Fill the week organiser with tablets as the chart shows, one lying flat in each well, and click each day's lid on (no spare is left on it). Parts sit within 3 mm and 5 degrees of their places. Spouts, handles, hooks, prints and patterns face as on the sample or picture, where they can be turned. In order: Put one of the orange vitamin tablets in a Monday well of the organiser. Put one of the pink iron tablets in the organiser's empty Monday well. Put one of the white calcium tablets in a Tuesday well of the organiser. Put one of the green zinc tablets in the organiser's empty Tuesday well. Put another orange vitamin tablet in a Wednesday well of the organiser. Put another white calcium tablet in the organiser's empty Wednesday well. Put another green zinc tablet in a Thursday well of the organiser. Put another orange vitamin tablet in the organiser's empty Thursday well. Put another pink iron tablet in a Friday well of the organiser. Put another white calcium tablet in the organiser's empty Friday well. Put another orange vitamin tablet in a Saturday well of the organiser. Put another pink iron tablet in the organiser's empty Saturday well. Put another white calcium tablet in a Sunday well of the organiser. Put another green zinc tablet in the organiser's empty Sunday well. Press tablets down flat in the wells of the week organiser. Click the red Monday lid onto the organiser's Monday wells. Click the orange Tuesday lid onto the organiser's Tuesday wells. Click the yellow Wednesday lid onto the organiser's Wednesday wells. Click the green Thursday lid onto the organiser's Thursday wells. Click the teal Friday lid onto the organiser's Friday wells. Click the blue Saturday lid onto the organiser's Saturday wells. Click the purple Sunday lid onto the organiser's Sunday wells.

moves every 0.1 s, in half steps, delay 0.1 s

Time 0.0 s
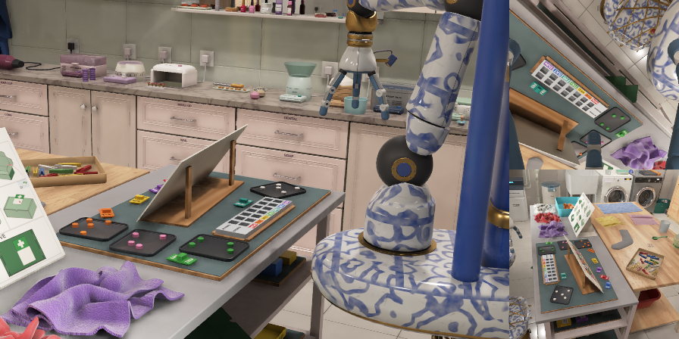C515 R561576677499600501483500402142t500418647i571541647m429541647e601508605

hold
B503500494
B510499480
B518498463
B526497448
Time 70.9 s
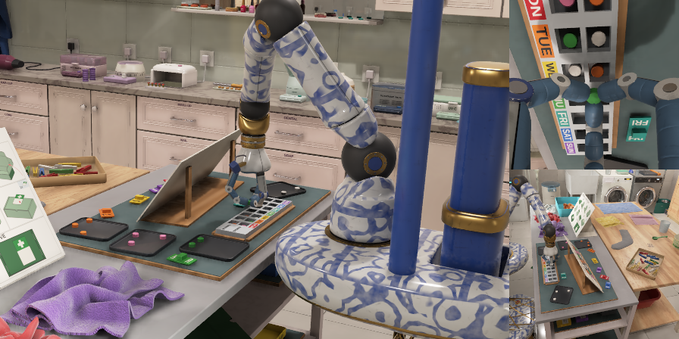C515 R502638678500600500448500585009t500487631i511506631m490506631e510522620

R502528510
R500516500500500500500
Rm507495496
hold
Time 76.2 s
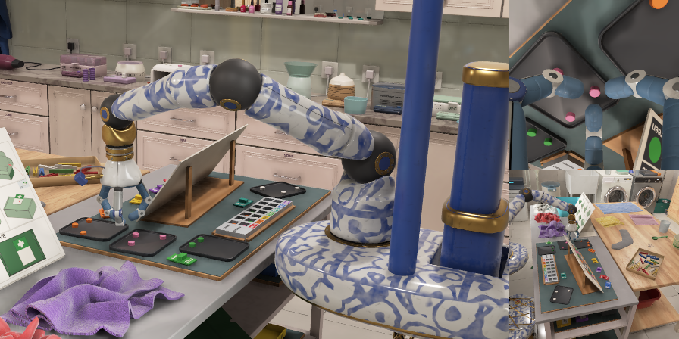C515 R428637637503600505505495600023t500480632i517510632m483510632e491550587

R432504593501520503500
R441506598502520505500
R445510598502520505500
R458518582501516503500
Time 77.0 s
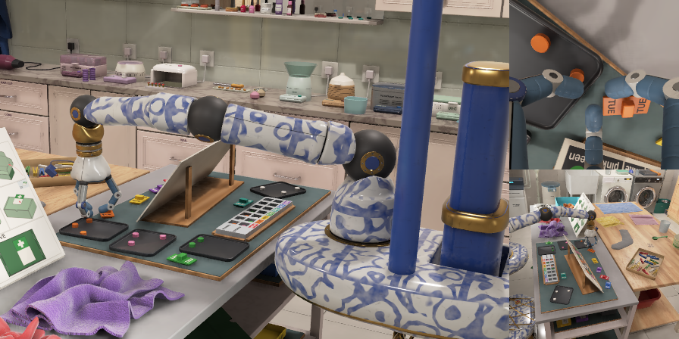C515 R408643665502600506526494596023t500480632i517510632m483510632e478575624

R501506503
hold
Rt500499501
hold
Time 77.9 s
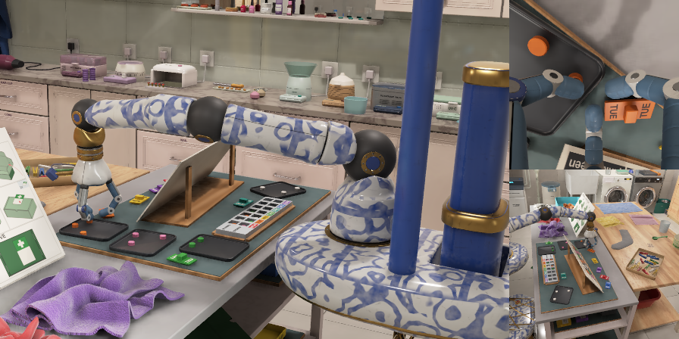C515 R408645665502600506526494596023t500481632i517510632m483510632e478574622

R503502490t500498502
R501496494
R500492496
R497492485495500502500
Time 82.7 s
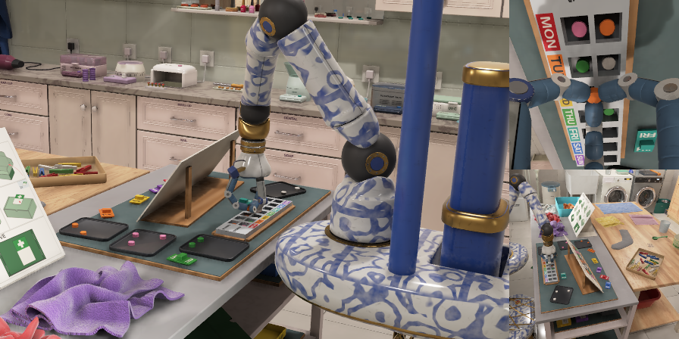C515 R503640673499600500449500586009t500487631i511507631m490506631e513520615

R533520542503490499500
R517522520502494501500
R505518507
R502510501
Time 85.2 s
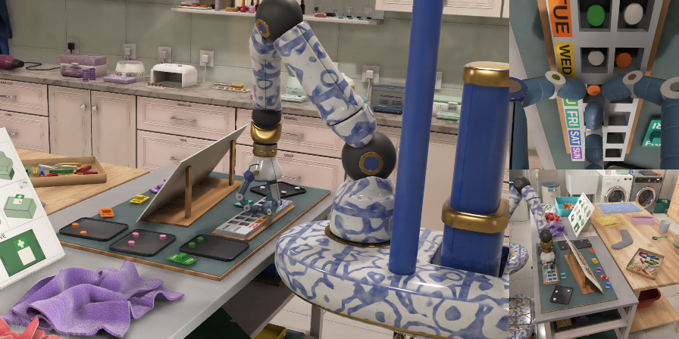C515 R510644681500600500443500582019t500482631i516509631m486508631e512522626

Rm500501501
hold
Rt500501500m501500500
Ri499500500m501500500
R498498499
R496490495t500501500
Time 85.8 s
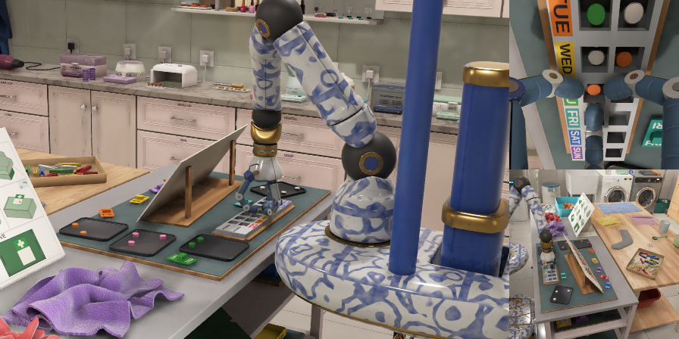C515 R510644681500600500443500582021t500481631i516509631m485509631e512522626

R489480486i500500501m499500501
R471478460500498500500t500500501i501500501m498501501
R452480437499496497500t500499501m498501501
R438484423499494497500i501501501m498501501e510492433
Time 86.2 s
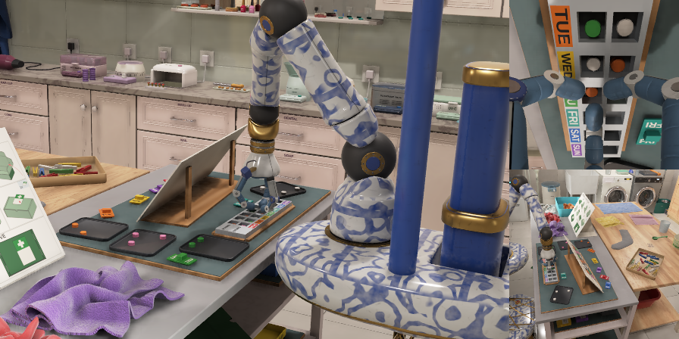C515 R507641677499600500443500582020t500481631i516509632m485509632e514519621

R436488420500494500500e510496433
R434492419500494500500e510498438
R434492419500494500500e507502443
R431494419499494502500e503504445
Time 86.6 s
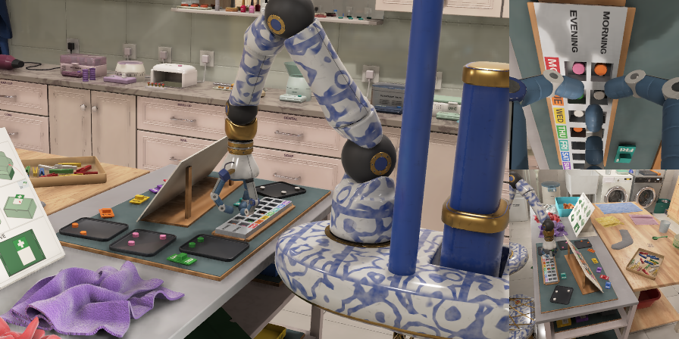C515 R495638662500600501440500580023t500481632i517510633m483510632e516518606

R430494421499494502500
R427496424498494499500
R421496430498494499500
R413500442499494502500
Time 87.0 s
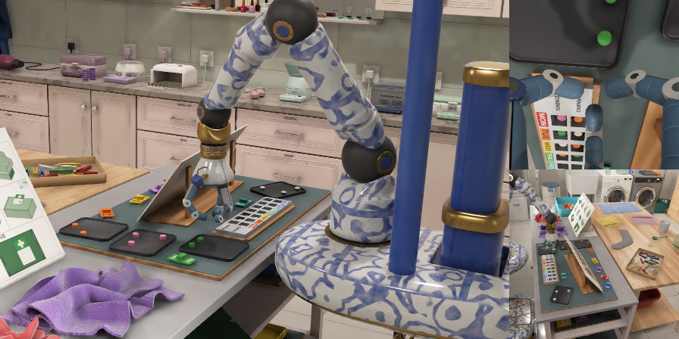C515 R478637643501600501436500577023t500481632i517510633m483510632e516521595

R407504454499494502500
R402510463e453548478
R399512473499496502500e447554484
R401514478499494502500
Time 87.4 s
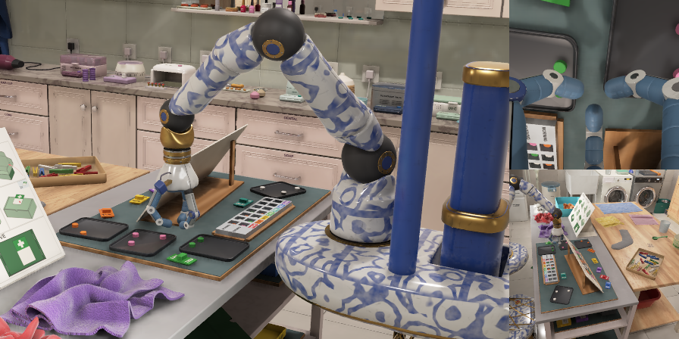C515 R458638632501600500433500574023t500481632i517510633m483510632e508528588

R409518484499494502500
R429528490499496502500
R451534495
R474532498498498504500
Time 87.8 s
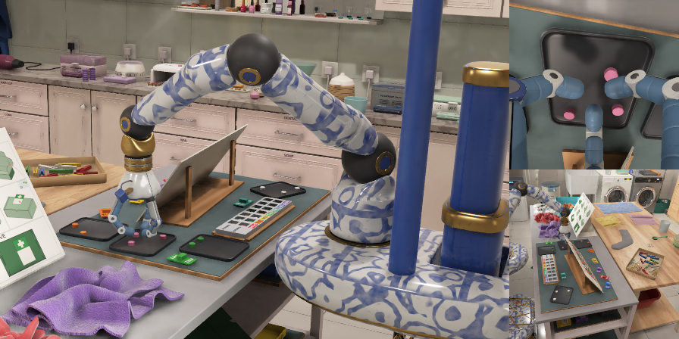C515 R439642627501600500430501572023t500481632i517510633m483510632e498540588

R490526502
hold
R501504503
Ri501500500
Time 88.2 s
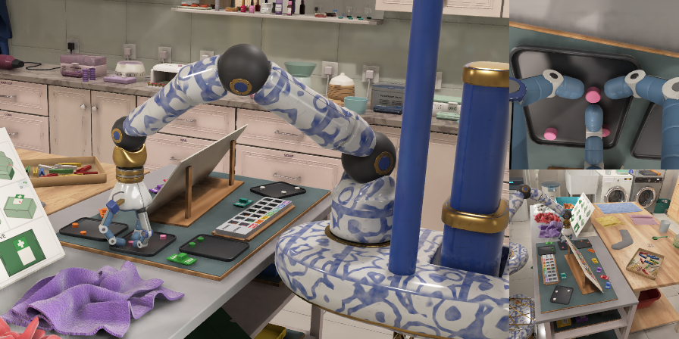C515 R436647627500600500430500571023t500481632i517510632m483510632e495543589

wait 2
Rt500502501i498499501m502499501
Rt500505501i496498501m504498501
hold
Rt500505500i496498500m504498500
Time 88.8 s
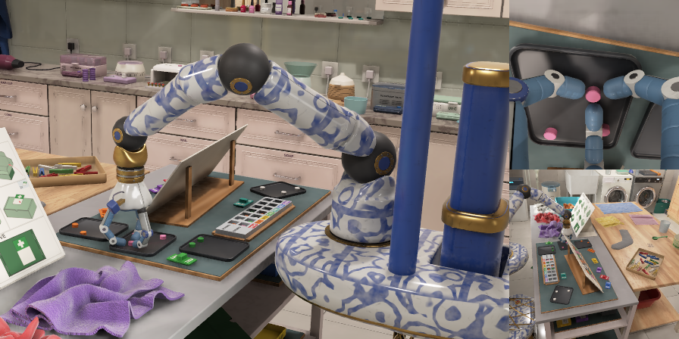C515 R436647627500600500430500571019t500483633i515509632m485509632e495543589

Rt500504500i496497500m504498500
Rt500504500i496497500m504498500
Rt500501499i498499499m502499499
Rt500503496i494497495m506496495
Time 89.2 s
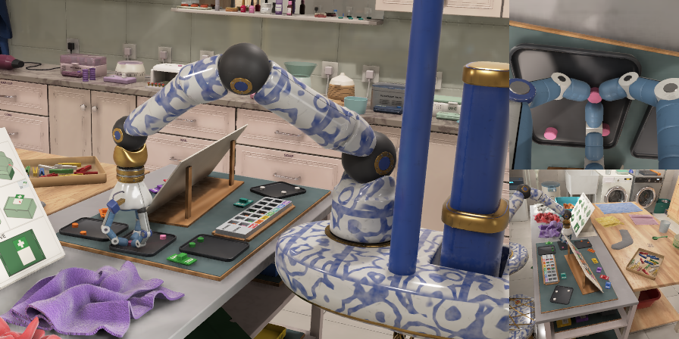C515 R436647627500600500430500571011t500487633i512507633m488507633e495543589

Rt500506494i490495492m510494492
Rt500507495
R502498501i491495494
R503482499
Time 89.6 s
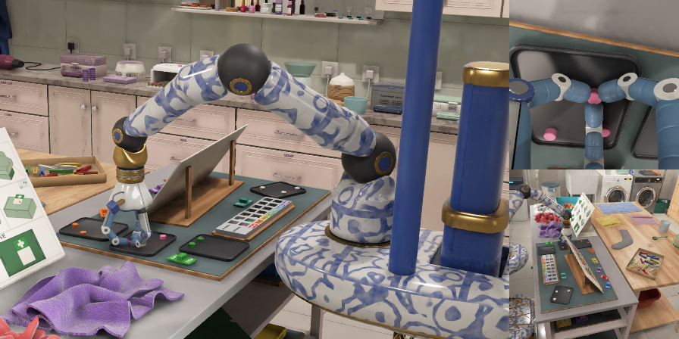C515 R436647627500600500430500571009t500488631i511506631m489506631e495543589

R511466501
R542462501500502500500e533464488
R576466501501504498500
R598474501501504498500
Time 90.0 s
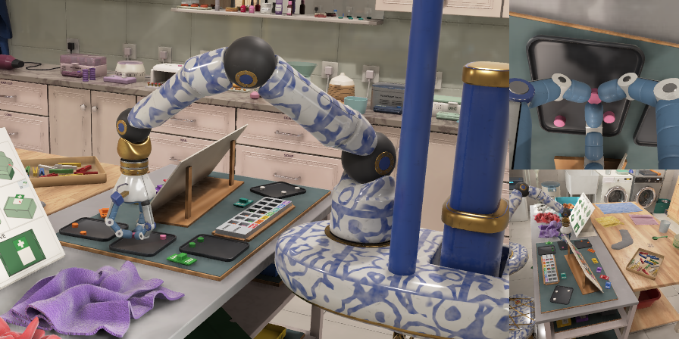C515 R438643627500600500430500571009t500488631i511506631m489506631e498539588

R606482503501506498500
R609488507
R608492513501504498500e562450507
R606494526500506500500e553458516
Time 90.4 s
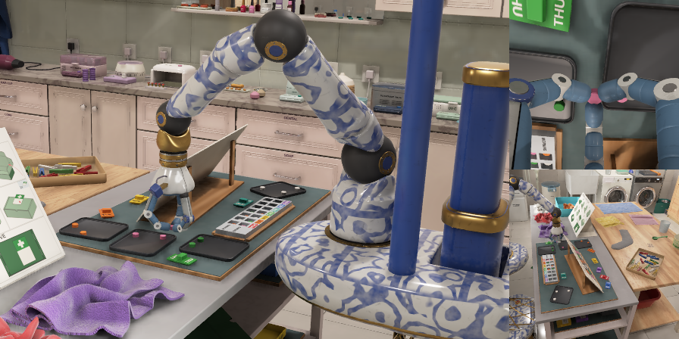C515 R461638628499600500433500574009t500488631i511506631m489506631e512526587

R601496539499506497500
R589498559499506497500
R574500579
R560504592501504498500
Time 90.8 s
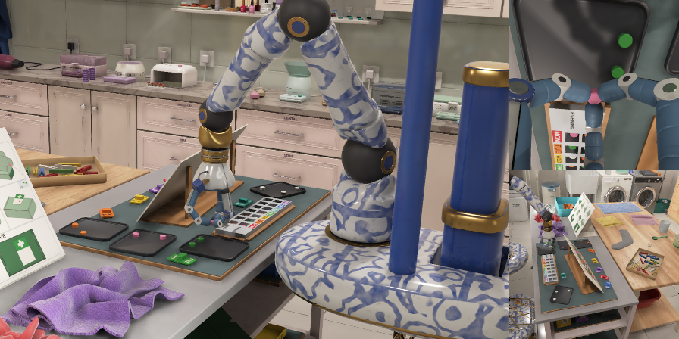C515 R482637636499600499436500577009t500488631i511506631m489506631e522517594

R551506598501506498500
R544506602501506498500e470510554
R542506603503506499500e467514555
R539506603502504501500e467516559
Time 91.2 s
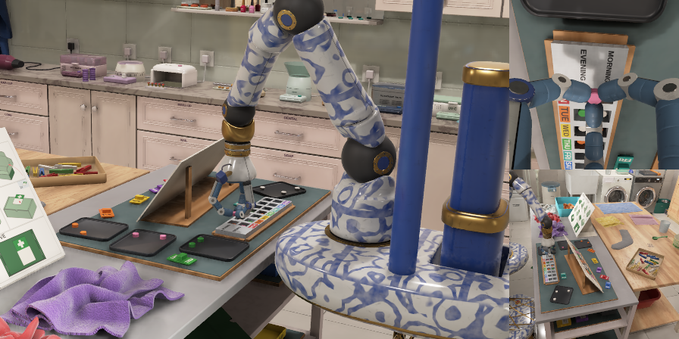C515 R494638656500600499439501579009t500488631i511506631m489506631e519517606

R539506603500504500500
R536508600500506500500
R534510592
R528514577503504499500
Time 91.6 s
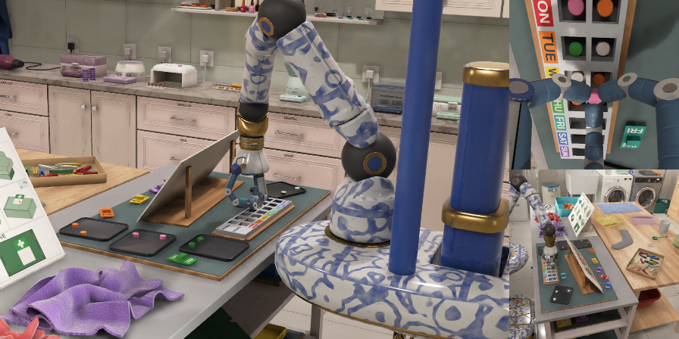C515 R502639678500600499442501581009t500488631i511506631m489506631e512521621

R522518561
R514522534502502501500
R505522512
R501512503
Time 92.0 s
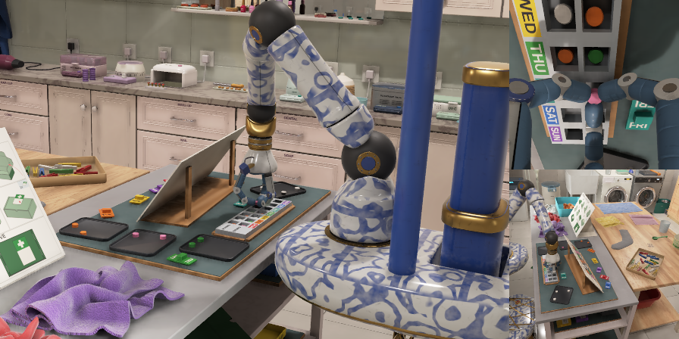C515 R507643691500600499443501582009t500488631i511506631m489506631e508525632

R498506499t500505497
hold
hold
R498500499
R496496498
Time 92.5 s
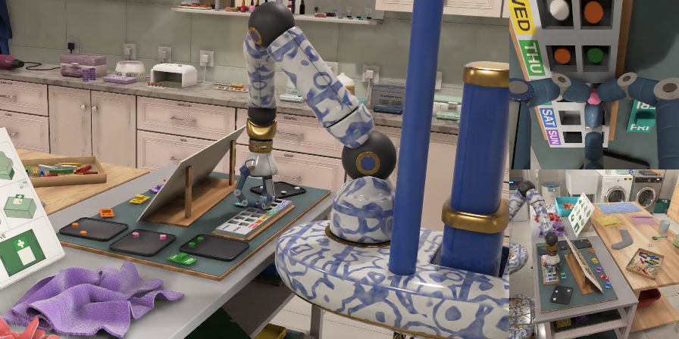C515 R507644692500600500443500582009t500488631i511506631m489506631e508526633

R496500498
R499506497
hold
hold
R500500500
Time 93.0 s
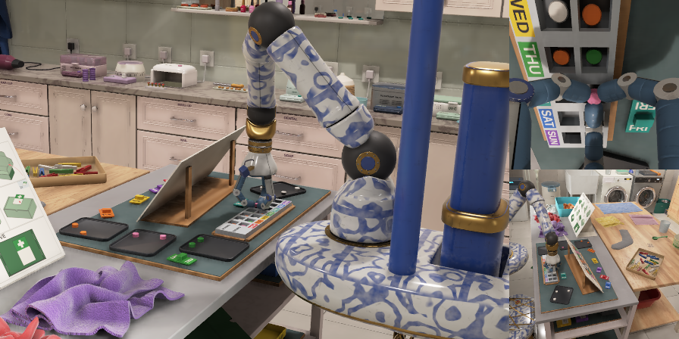C515 R507644691500600500443500582009t500488631i511506631m489506631e508526632

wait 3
Rt500505498i492496495m507496495
Rt500502499i497498498m503498498
Rt500499500i500500501m500500501
Ri501501500m499500500
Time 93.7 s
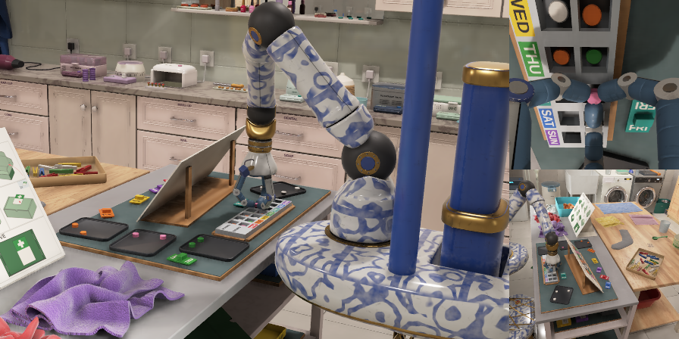C515 R507644691500600500443500582010t500487631i512506631m489506631e508526632

Rt500498500i501501500m498501500
Rt500498500i502501500
Rt500496500i504502500m496502500
Rt500496500m496503500
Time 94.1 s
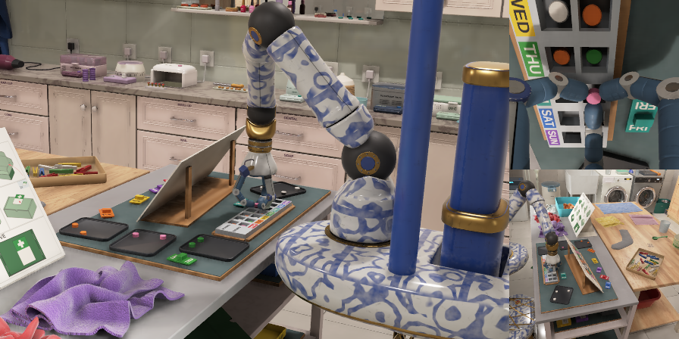C515 R507644691500600500443500582013t500485631i513507631m487507631e508526632

Rt500496500i504502500
Rt500497500i503502500m497502500
Rm498501501
hold
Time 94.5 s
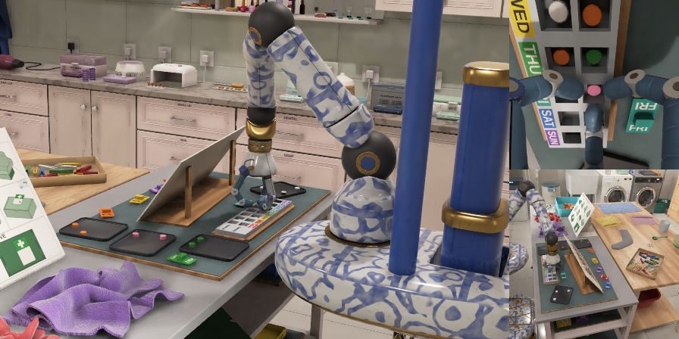C515 R507644691500600500443500582022t500481631i517509631m484509631e508526632

Rt500501500
Rt500501501i500501501
Rt500504500i496498499m503498499
R499490502t500506497i492496496m507496496
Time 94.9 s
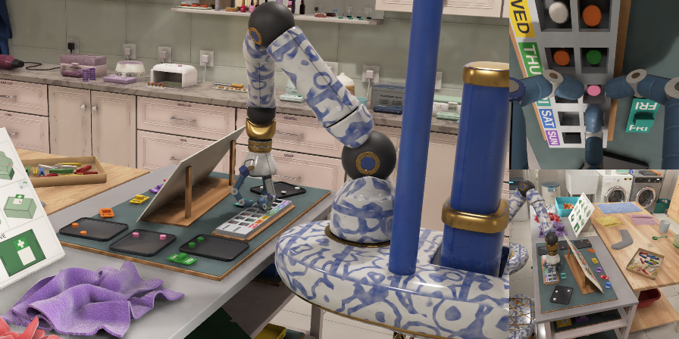C515 R507644691500600500443500582023t500481631i518510631m483509631e508526632

R500478504m507496496
R505468530502500501500t500496502i503502503m497502503
R508466563
R510474589504500502500
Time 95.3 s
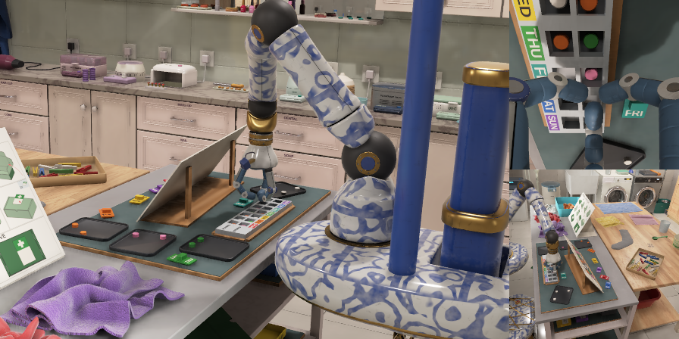C515 R507639696499600501443499582016t500483631i514508630m487507630e510524632

R512484599504500502500
R512492603504500502500e491536565
R512494603504500502500e492542568
R512496603504500502500e500542570
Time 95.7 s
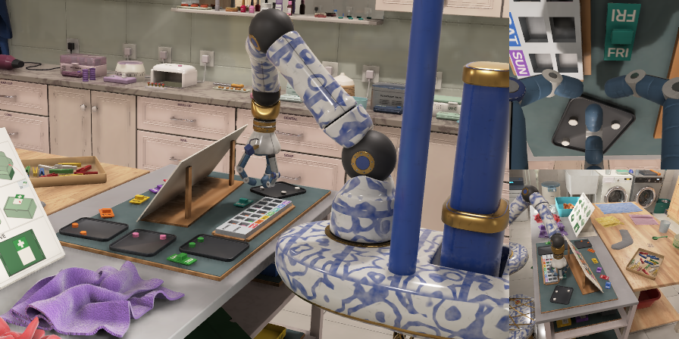C515 R510636717499600502443498582023t500480633i517510633m483510632e509530644

R512496603505500503500e506542571
R504502597e508544567
R493512584505500503500e505548559
R486528558
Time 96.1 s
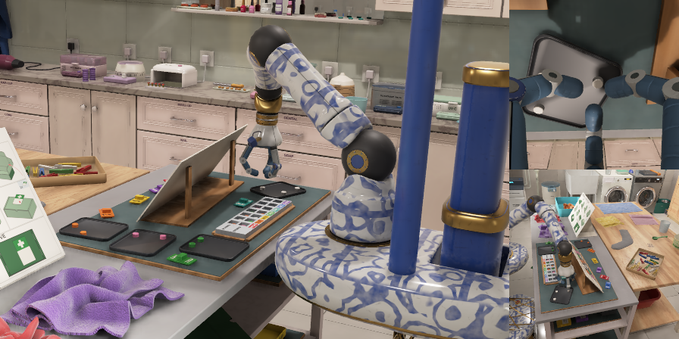C515 R511636738498600504443496582023t500480633i517510633m483510632e509540659

R485544528
R488542510
R496530503
R498516499
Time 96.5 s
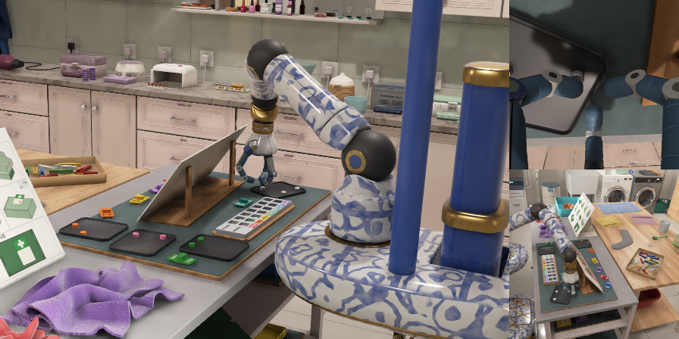C515 R509643744497600505443495582023t500480633i517510633m483510632e509548666

hold
hold
hold
R504500500
R510502498t500499501
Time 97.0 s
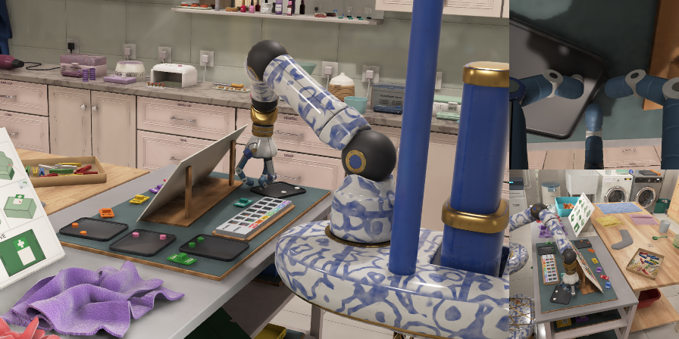C515 R509645744497600505443494582023t500480632i517510633m483510632e509548667

R513502497
R510500498t500499502
R507494499
R505490498498502499500
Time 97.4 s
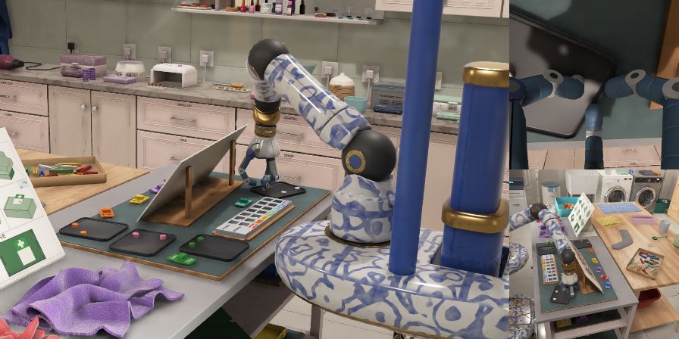C515 R511645743497600505443494582023t500481632i517510633m483510632e509548667

R512490486495502497500t500499501
R518496473489500494500t500500499
R514504478
R505514491
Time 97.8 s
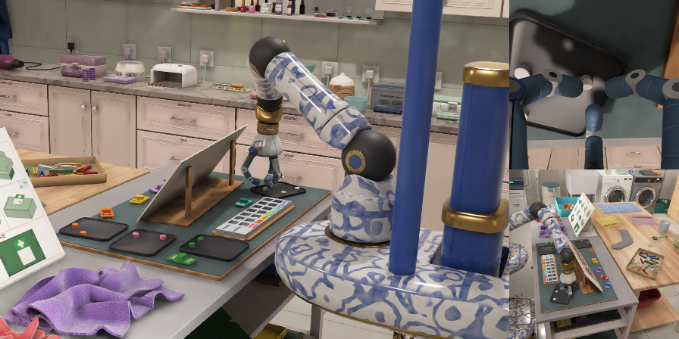C515 R513644740499600501444498583024t500480633i517510633m483510632e510546666

R501520498
R500520500
R500512500
hold
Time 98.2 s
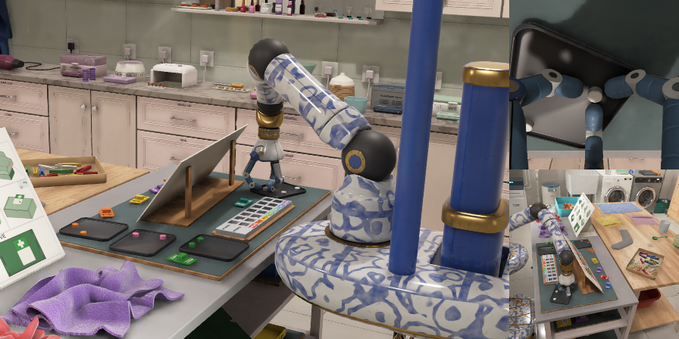C515 R514647739500600500443500583023t500480632i517510633m483509632e509548667

hold
Rt500505500i496498500m504498500
hold
Rm504498501
Rt500503501i496498501m503498501
